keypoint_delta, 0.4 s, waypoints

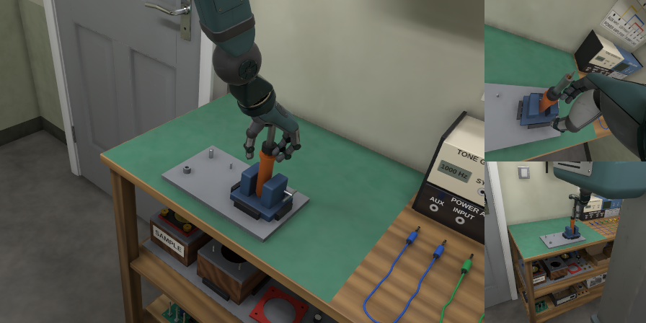R 90 484 712, -15 98 10, 96 12 27, 43, tips 15 17 124, 23 74 125, 6 76 125. Camera 650, 5 58 81, 100 -9 0

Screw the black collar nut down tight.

R509497541512504456510503485t500500500i501502501m500500500
